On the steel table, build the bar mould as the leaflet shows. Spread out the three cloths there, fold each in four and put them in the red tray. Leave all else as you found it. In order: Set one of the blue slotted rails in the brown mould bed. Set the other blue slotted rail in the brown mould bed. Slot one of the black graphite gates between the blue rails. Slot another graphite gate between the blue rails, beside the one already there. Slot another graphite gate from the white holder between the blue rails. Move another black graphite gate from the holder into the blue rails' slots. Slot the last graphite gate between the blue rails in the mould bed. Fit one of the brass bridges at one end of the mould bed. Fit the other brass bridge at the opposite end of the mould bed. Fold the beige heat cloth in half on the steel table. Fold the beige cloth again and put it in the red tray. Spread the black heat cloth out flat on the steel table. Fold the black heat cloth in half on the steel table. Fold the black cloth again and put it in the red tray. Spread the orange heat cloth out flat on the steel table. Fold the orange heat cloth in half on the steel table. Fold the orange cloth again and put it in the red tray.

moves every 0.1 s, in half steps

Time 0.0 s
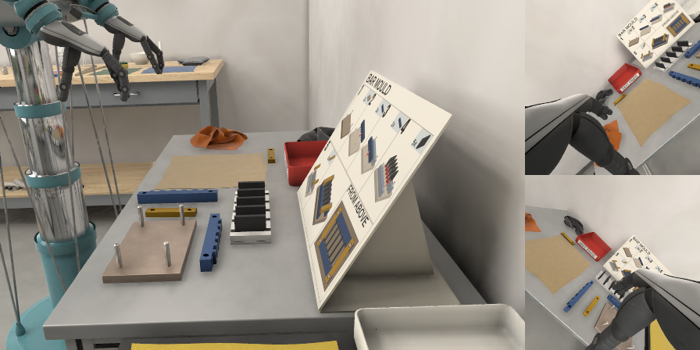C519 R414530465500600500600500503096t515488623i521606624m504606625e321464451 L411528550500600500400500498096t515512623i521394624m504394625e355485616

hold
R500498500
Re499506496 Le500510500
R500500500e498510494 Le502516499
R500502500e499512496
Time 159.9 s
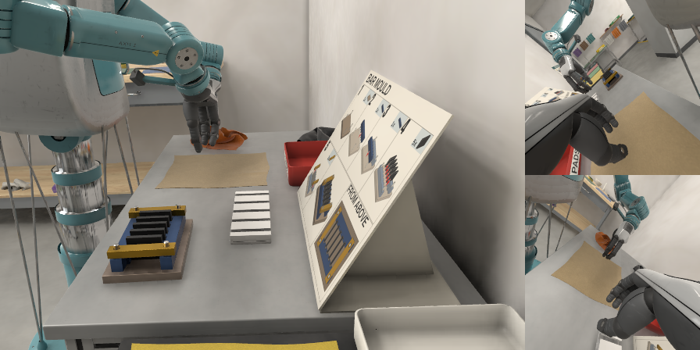C519 R464558476499600500525500597031t515524625i521570625m504570626e405494412 L457568534501599489495511599033t515477624i521430625m505430625e429519628

R551536559499486498500 L564518539506498500500
R553538558499486498500 L564518537506498500500
R553538558500486500500 L566518536506500500500
R553536558500486500500 L566518536507500502500
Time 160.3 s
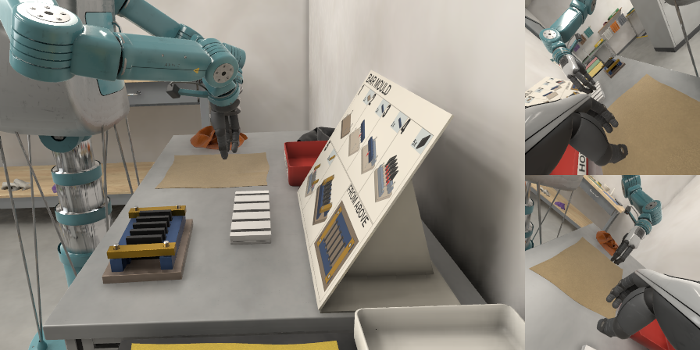C519 R473565487500600500516500599031t515524625i521570625m504570626e418504424 L469571541501600493495507600033t515477624i521429625m505430625e432517627

R550536557499486498500 L564518539507500502500
R547536554499486498500 L560520538508500500500
R542536547500488500500 L554520531
R535534538500490500500 L544520525504498499500
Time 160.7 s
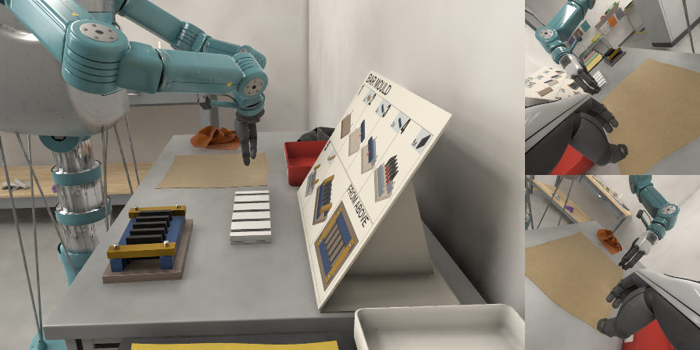C519 R485574500499600500504500600031t515524625i521570625m504570626e429511438 L484576550500600498495502600033t515477624i521429625m505430625e435515623

R524534527 L529524517
R515532517499498498500 L519526509502500499500
R511532510 L512528505502500499500
R508530506 L507528504
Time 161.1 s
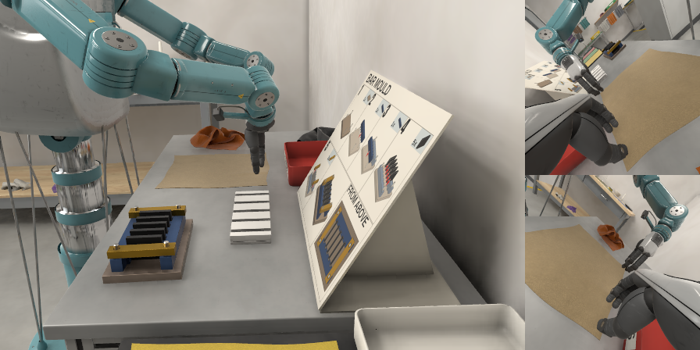C519 R489580504500600500501500600031t515524625i521570625m504570626e433514446 L488580552500600500495500600033t515477624i521429625m505430625e436516619

R505528505 L505526505
R505524505 L505522503
R505518503 L504516501
R502510501 L502510501
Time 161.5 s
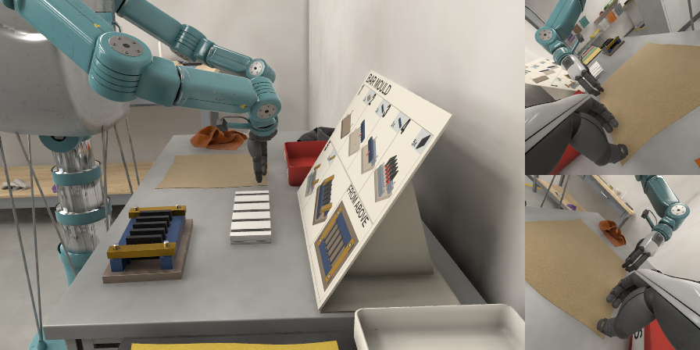C519 R490586505500600500501500600031t515524625i521570625m504570626e434516450 L490586553500600500494500600033t515477624i521429625m505430625e436517616

R502504499
hold
R500500500 L500500500
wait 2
R500502500
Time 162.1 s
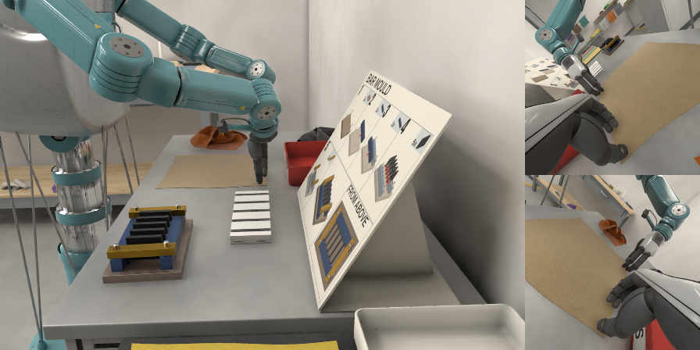C519 R490586505500600500502500600031t515524625i521570625m504570626e434516450 L490586553500600500494500600033t515477624i521429625m505430625e436517615

R500504500 L500504500
R500506500 L500506500
R500506500 L500506500
R500508500 L500504500t501499500i500499500
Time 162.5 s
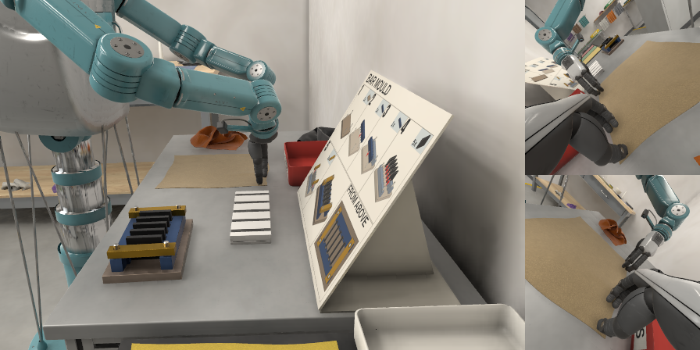C519 R490587505500600500502500600031t515524625i521570625m504570625e434516451 L490587553500600500494500600032t514477624i521430625m505430625e436518615

Rt501500499 L500506500t501495499i500501500m500501500
Rm500501500 Lt501493499i500503500
Lt501493499
Lm500501500
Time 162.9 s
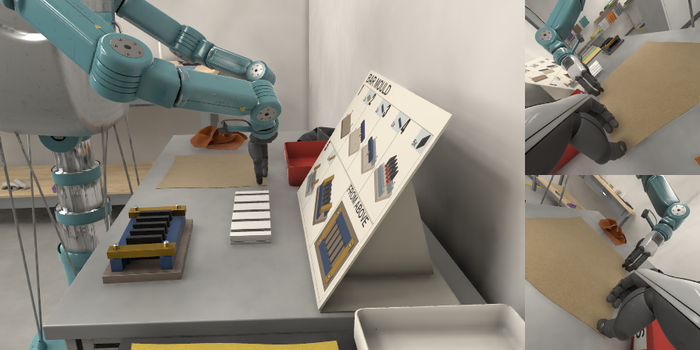C519 R490587505500600500502500600032t515523624i521570625m504570625e434517451 L490587553500600500494500600025t515471623i521431625m505431625e436518615

Lt500499500
hold
Lt500502500
R498506501t500503500i500495500m500496500 L500506500t500496499i500504499m500502500
R499506502 L499506498t501485496i500511498m500506499
R499506504i500495500m500495500 L501506498t502475491i500517495m500509497
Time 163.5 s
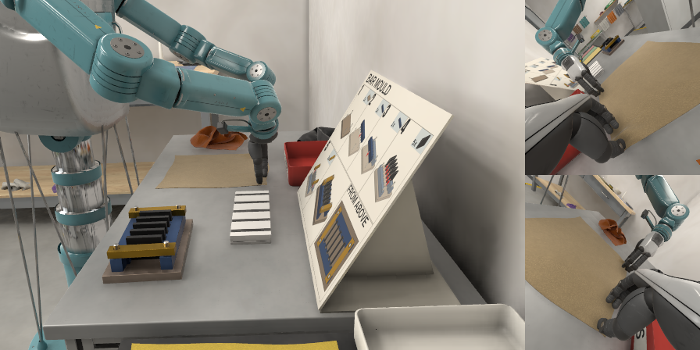C519 R490587506500600500502500600028t515525624i521568626m504568625e434517451 L490587552500600499494501600017t516466622i521434624m505434624e436518614

R499508504t500503501i500494500m500495500 L501504498t502476490i500517494m500509497
R499508504i500494500m500495500 L501504496t502484493i499513495m500508498
R499506504t500504500i500494500m500495500 L500504494i499512496m500506499
R498508507t500506500i500494500m500495500 L500504494t502486494i499513496m500505499
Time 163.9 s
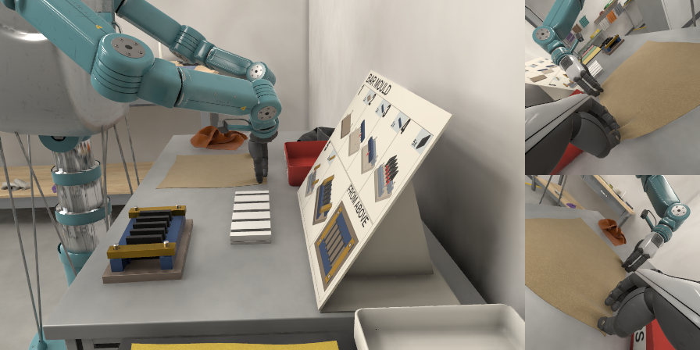C519 R490587507500600500502500600020t515526625i521562626m504562625e434517452 L490588551500600500494500600000t516454619i520442623m505442622e436518613

R498508507t500506500i500494500m500495500 L501506496i500514495m500505499
R498506507t500505500i500494500m500495500 L500506494t502484493i500515494m500506499
R499506504t500506500i500493500m500495500 L500506494i499515494
R499506504t500506500i500493500m500495500 L500506494t502483492i498516494
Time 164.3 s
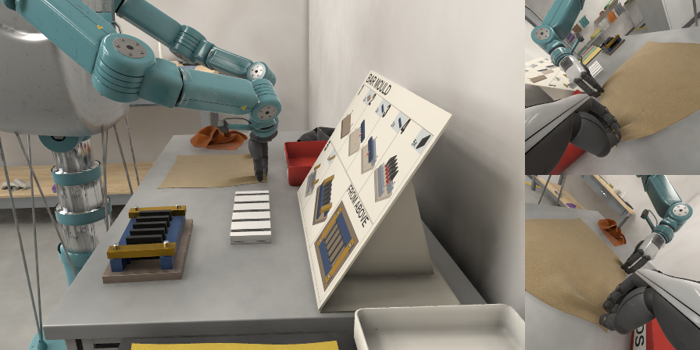C519 R490587508500600500502500600007t515533625i521555626m504556625e434517452 L490588550500600500494500600000t517454619i522442624m504444623e436518612

R499508502t500506500i500493499m500495500 Lm500506498
Rt500506500i500494498m500495500 L500506500t503482492i499517493
Rt500503500m500495500 Li500517493
Rt500506498i499496498m500498499 Lt503481491i500518493m500506498
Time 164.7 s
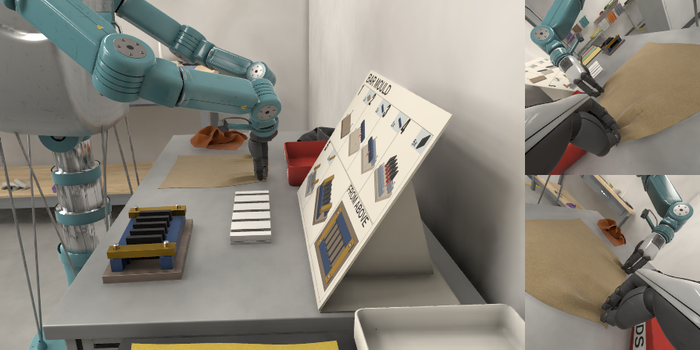C519 R490587508500600500502500600000t515536625i522550626m504551626e434517453 L490587550500600500494500600000t515454620i519442624m504445623e436518612

Rt502519493i498487495m501495497
Rt503530487i497480491m501491495 Lt503480490i500519492
Rt504534483i497477488m501490494 Lm501507497
hold
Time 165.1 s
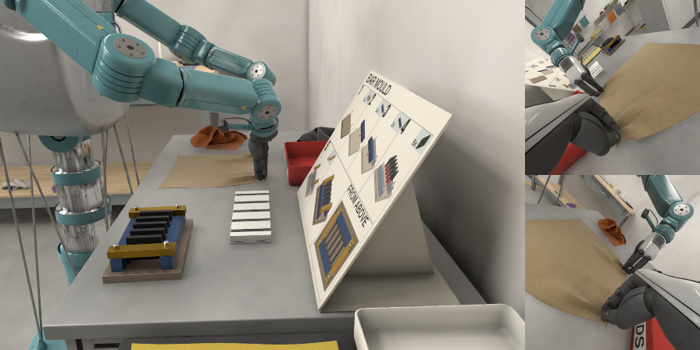C519 R490587508500600500502500600000t515538625i521548625m506549625e434517453 L490587550500600500494500600000t515454620i519442624m504445623e436518612

hold
Rt504533484 Li500519492
hold
R498506501
R498502499500500500500 L498502501502500499500t503479490
R496494499501500496500 L496496501501500498500
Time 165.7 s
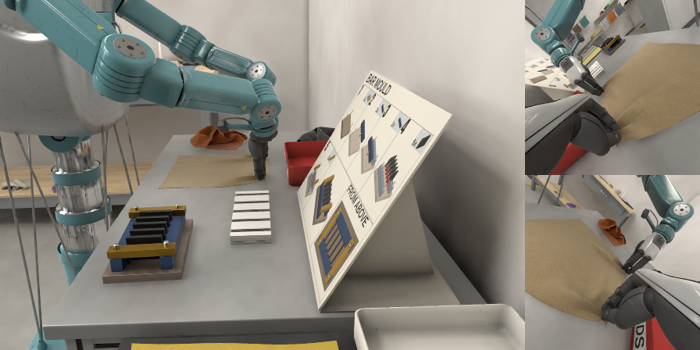C519 R490587508500600500502500600000t515539624i521548625m508550625e434517452 L490587550500600500494500600000t515454621i519442625m504446624e436518612

R489480499500500492500 L492482500502500491500i500520492
R484466500500500485500 L484466500502500485500t503479489i500521491m501508496
R475458500501498481500 L475456498501500481500
R467458499501500479500 L467454499501500479500
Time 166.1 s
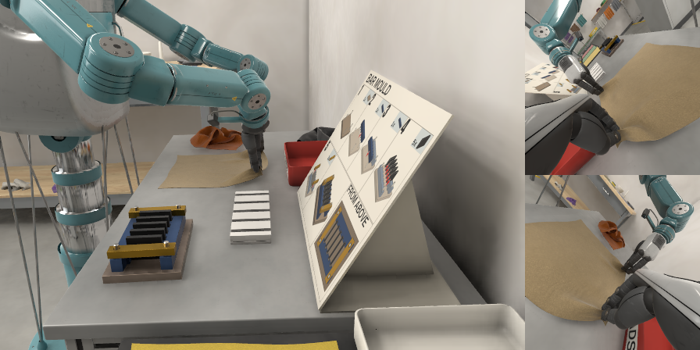C519 R488581508510599500501500600000t515539624i521548625m508550625e430516444 L487581550510599501494499600000t515454621i519442625m505446624e434517621

R465458499501500479500 L465458499501500479500t504478489
R465462501501500479500 L465462499501500479500
R471472501502500483500 L471470500500502484500
R480480501501500489500 L481480499499502488500
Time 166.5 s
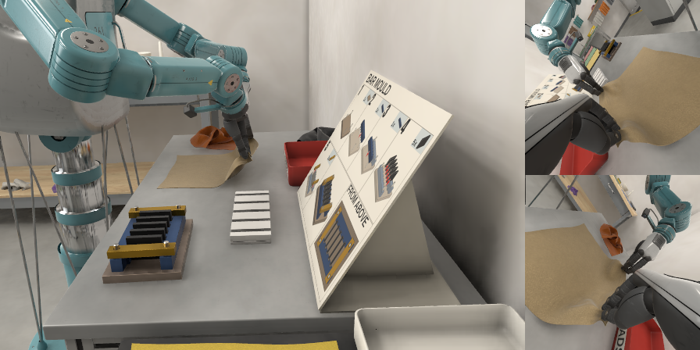C519 R481573508525597500501499600000t515539624i521549625m508550625e423513434 L481573550525597502494500600000t516454621i520442625m505446624e430516631

R490490501 L491490498
hold
R500500500502498499500 L500500500
hold
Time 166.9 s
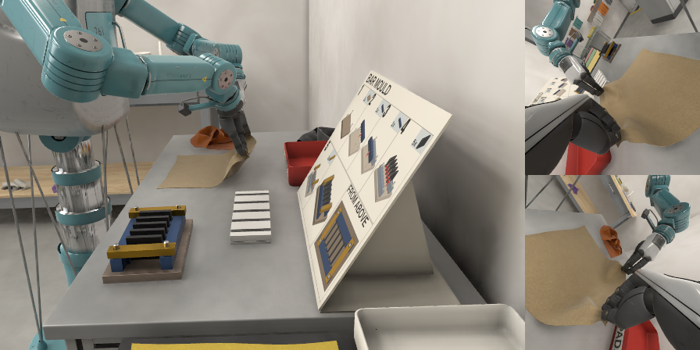C519 R480571509527596501501499600000t515539624i521549625m508550625e422513432 L480571549527596501495500600000t516454621i520442625m505446624e429516633

R499502498500500500500
hold
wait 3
R502500499
hold
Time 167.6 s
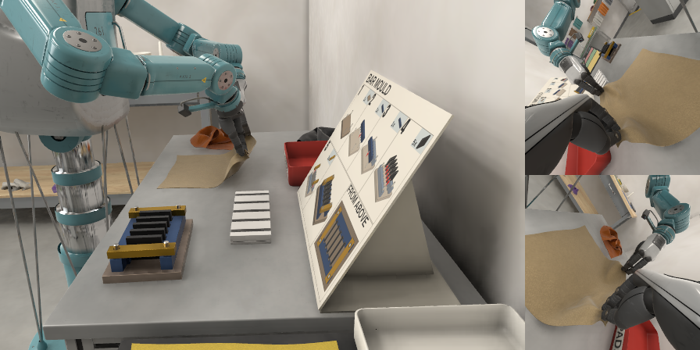C519 R480572508527596501501499600000t515539624i521549625m508550625e422513432 L480572549527596501495500600000t516454621i520442625m505446624e429516632

hold
hold
R494498500499500496500 L492498500501500496500
R485496500500500492500 L484496500500500492500
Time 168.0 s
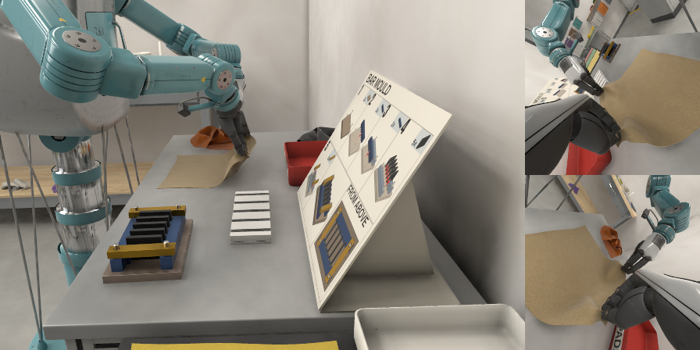C519 R479571508529596501501499600000t515539624i521549625m508550625e422513432 L479571549529596501495500600000t516454621i520442625m505446624e429516633

R471490500501500487500 L471492501501500487500
R458486499499500482500 L461486500499500482500
R450484499500500477500 L450484499500500477500
R444482500500500475500 L446482500500500475500
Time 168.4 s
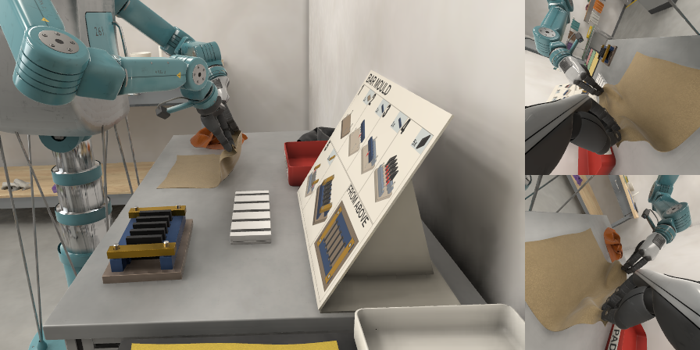C519 R471568508542591501501499600000t515539624i521549625m508550625e415512426 L470568549542591501495501600000t516454621i520442625m505446624e423519638

R442486501500500475500 L444486500500500475500
R444492500502500475500 L444494499500500475500
R444504500502500475500 L444504499502500477500e451528511
R444512500500500477500 L444512499502500477500e446530508
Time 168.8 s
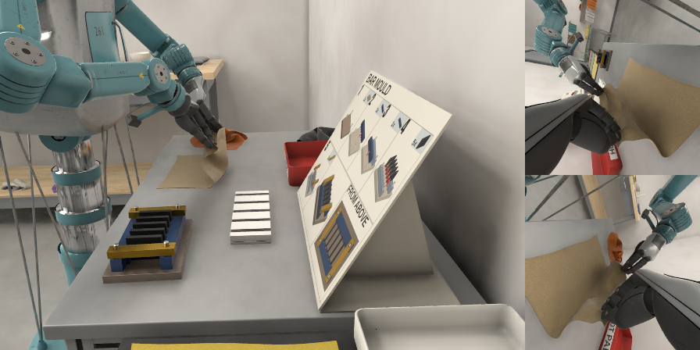C519 R459567508557582501501498600000t516539624i521549625m508550625e403514421 L459567549557582501495502600000t516454621i520442625m505446624e413525641

R446520500500500477500 L444520500500500477500e440532508
R447524502500500477500 L447524502500500477500
R449526501501500479500 L448526499501500479500
R451530501499500482500 L448530499501500481500
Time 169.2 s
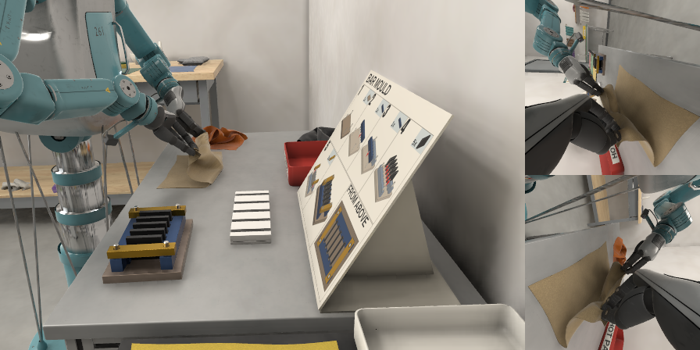C519 R450571509568574502500498600000t516539624i521549625m508550625e389519421 L450571549568574502495502600000t516454621i520442625m505446624e400531642

R452534500499500482500 L452534500502500483500
R456538499500500484500 L457538501500500484500
R461538500500500485500 L461536500500500485500
R465534501499500488500 L465534501501500487500
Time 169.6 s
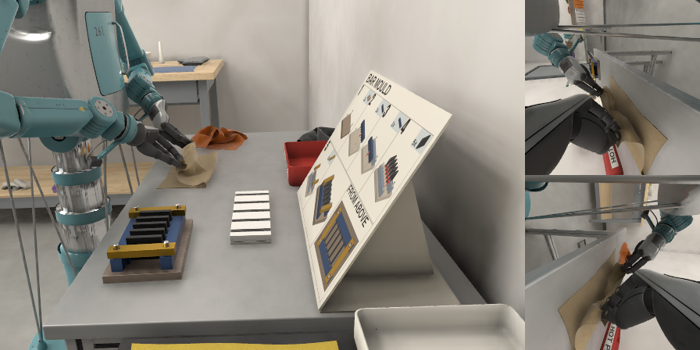C519 R440579509577564502500497600000t516539624i521549625m508550625e374523424 L439579549577564502495503600000t516454621i520442625m505446624e386536642

R475526500499500490500 L475524500500500492500
R485516500 L484516500500500494500
R492508500
L498502501
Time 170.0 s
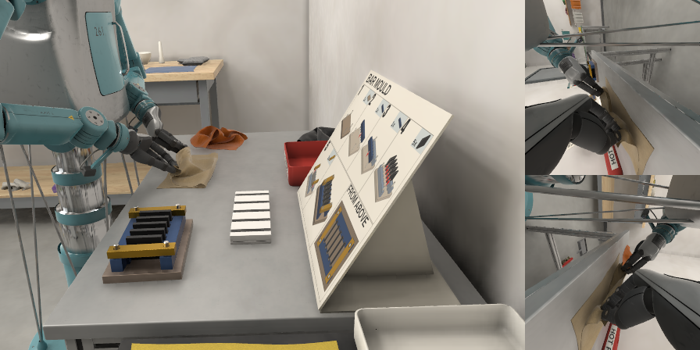C519 R437582509579562502500498600000t516539624i521549625m508550625e366525427 L437582550579561502495503600000t516454621i520442625m505446624e380537641

hold
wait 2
R500502500499500498500 L500502500
R498504499 L498504501499500498500
R493506498501500496500 L494508502499500496500
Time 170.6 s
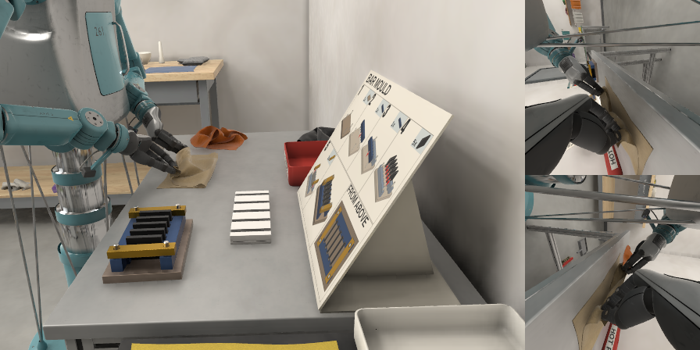C519 R437582509579561501500498600000t516539624i521549625m508550625e365525427 L436582550579561502495503600000t516454621i520442625m505446624e380537641

R491508498500500494500 L490510503500500494500
R489510499500500492500 L490510503500500494500
R489510499500500492500 L490510503500500494500
R491508498 L492508502
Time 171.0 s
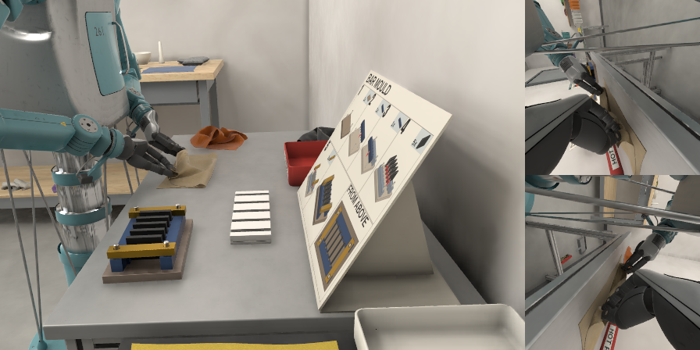C519 R435584508582557502500498600000t516539624i521549625m508550625e358526430 L435584550582558502496503600000t516454621i520442625m505446624e376537641

R495506497501502498500 L494506502501500496500
R498504499 L498502501
R498502501499500498500
hold
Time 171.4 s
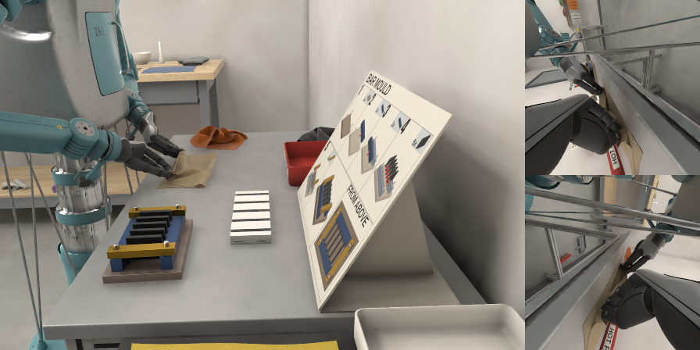C519 R434585508583556502500497600000t516539624i521549625m508550625e355526432 L434585550583556502496503600000t516454621i520442625m505446624e374538640

hold
Rt504532485m497490495
Rt502521490i498488494m497496497 Lt502488494i500513494m499502498
Rt501501498i500507500m497510500 L499500502t500507501i501499499m499492501
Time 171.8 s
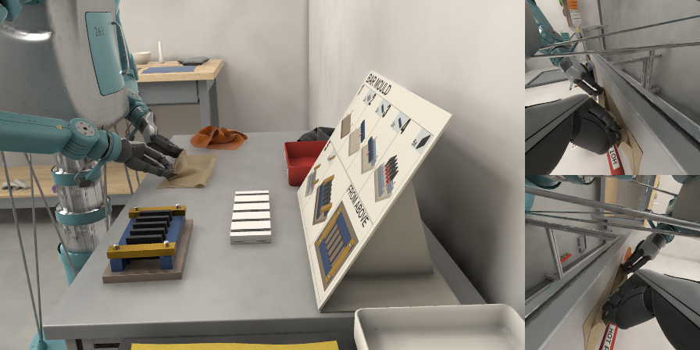C519 R434585508583556502500497600000t514540624i519550625m505550624e355526432 L434585550583556502496503600000t516454621i520442625m504445623e374538640

Rt501485500i501519500m499515500 Lt499521503i501489500m499485502
Rt502483501i503519501m500520501 Lt499524504i501487501m500485502
Rt501484501i502517500m500514501 Lt499518502i501489501
R499500498t500493500i500507500m500507501 Lt500507500i500496500m500497500
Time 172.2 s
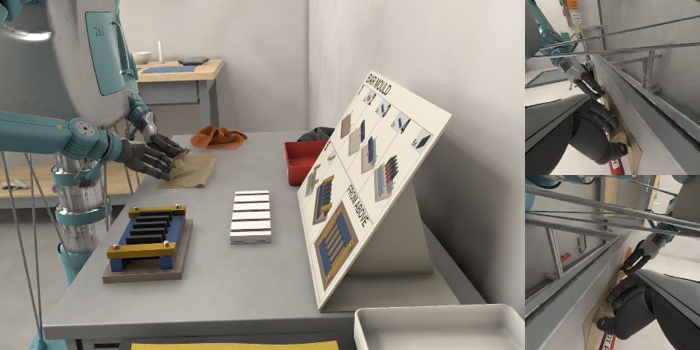C519 R434585508583555501500497600029t515525624i521569626m504569625e355526432 L434585551583556502496503600031t515476625i521430626m504430626e374537640

Rt500498500 Lt500501500
Ri500499500
Ri500499500
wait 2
R498500499 L499502502
R497500495501500502500 L497502505
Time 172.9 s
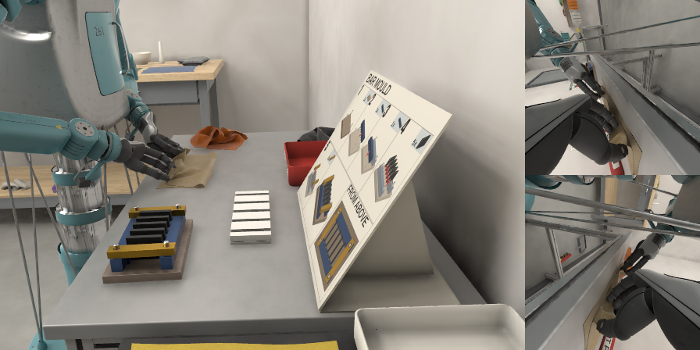C519 R434585508583555501500497600032t515523624i521570625m504571625e355526432 L434585551583556502496503600032t515477625i521430625m504430625e374537641

R497500495 L495500505
R497500495 L495500505498500501500
R495498495 L493500506
R492496492501500502500 L491496506501500502500
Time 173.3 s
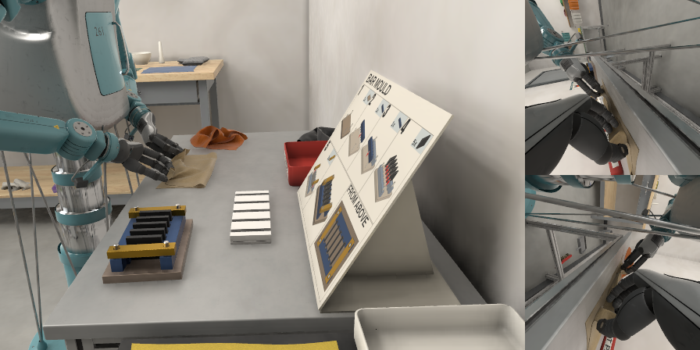C519 R433585506583556502500497600032t515523624i521570625m504571625e354525431 L432585552583556502496503600032t515477625i521430625m504430625e373537642

R489494490 L488492507501500504500
R487490489501500504500 L486490510499500504500
R485486490500500506500 L484486510500500506500
R487478489499500511500 L486480510501500510500
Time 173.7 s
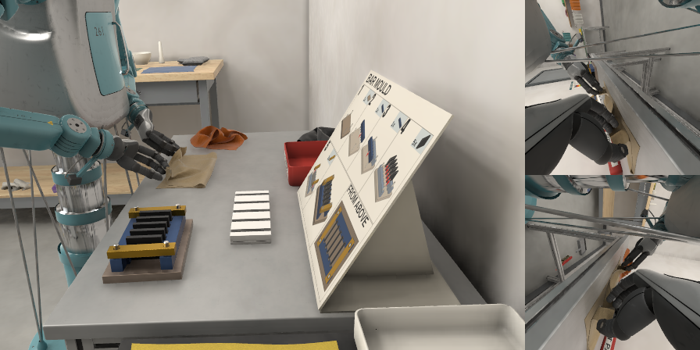C519 R430583504581559502500497600032t515523624i521570625m504571625e354522428 L429583554581559502496503600032t515477625i521430625m504430625e372535644

R489474490500500515500e548468454 L490474509500500515500
R492470492500500516500e556466454 L491470506498500517500
R494470493501500518500e552468461 L493470506500500516500
R495478497500500515500 L495478503500500515500
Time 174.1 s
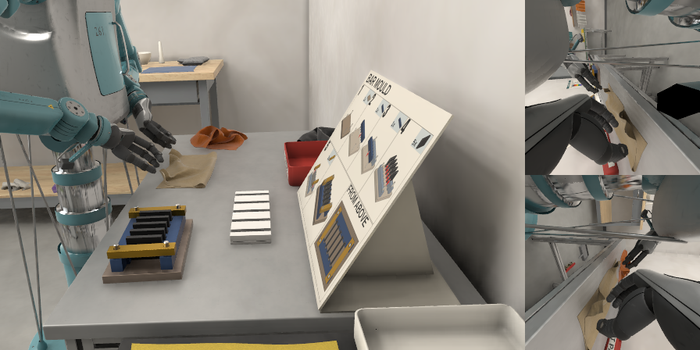C519 R428577503573568502500497600032t515523624i521570625m504571625e364515419 L427577555574568501495503600032t515477625i521430625m504430625e376532648

R498486499498500509500 L497486503501500510500
R498494499499500504500
hold
R500500500 L500500500
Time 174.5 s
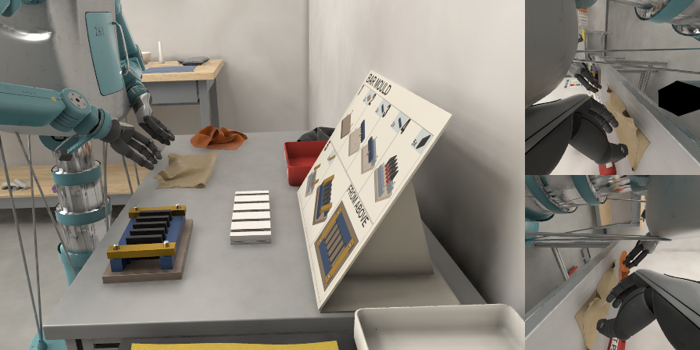C519 R427575502570571501501497600032t515523624i521570625m504571625e367513417 L427576556570571502495502600032t515477625i521430625m504430625e378531649

hold
hold
hold
R501502498501498502500 L502502501499500504500
R505506497500498506500 L505506503500502506500
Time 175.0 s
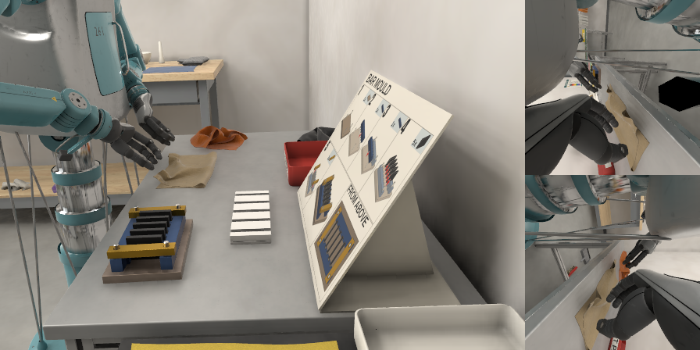C519 R427576502570571502500497600032t515523624i521570625m504571625e367513417 L427576556570572502495503600032t515477625i521430625m504430625e379531649

R513514494499498513500 L512512505501502512500
R519518493499498519500 L517518508501502518500
R520522490497498521500 L519522509502502522500
R520526489496496522500 L519524509502504522500
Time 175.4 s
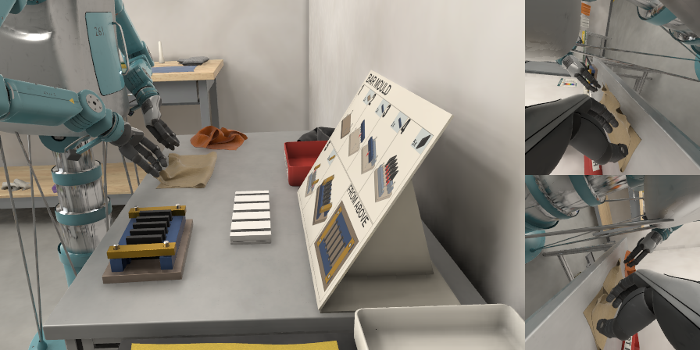C519 R430579501561579502499498600032t515523624i521570625m504571625e377512415 L429580557561579501497501600032t515477625i521430625m504430625e385529650

R516526491496498518500 L516526506502502516500
R512524493499498513500 L512524505501502512500
R506522498 L505520503
R504518499 L505516503
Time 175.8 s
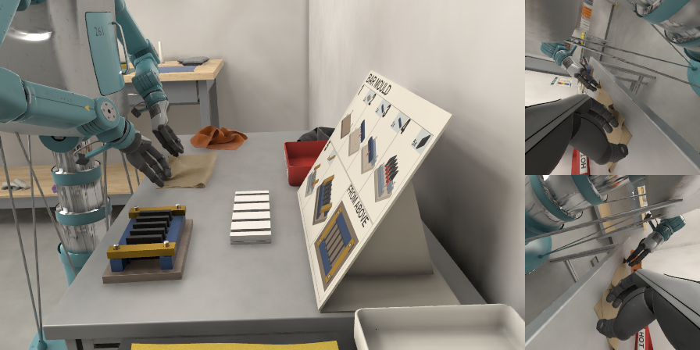C519 R433585499553585502497499600032t515523624i521570625m504571625e384512415 L432585558553585501498500600032t515477625i521430625m504430625e390528651

R502512499 L502514499
R502506499 L500508500
R502504499 L500504500
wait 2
R501502496498500501500 L501502504
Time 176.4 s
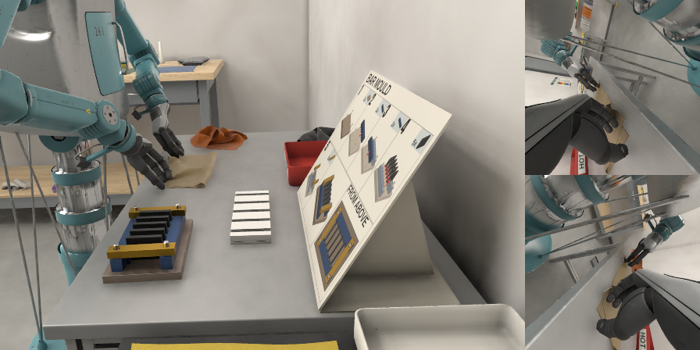C519 R433586499553584502497499600032t515523624i521570625m504571625e384513416 L432586558553585500498501600032t515477625i521430625m504430625e390528650

R500502494 L500504506i501499501
R501504489 L501504510501498502500
R501504487499502502500 L502504514
R502504483 L500506516
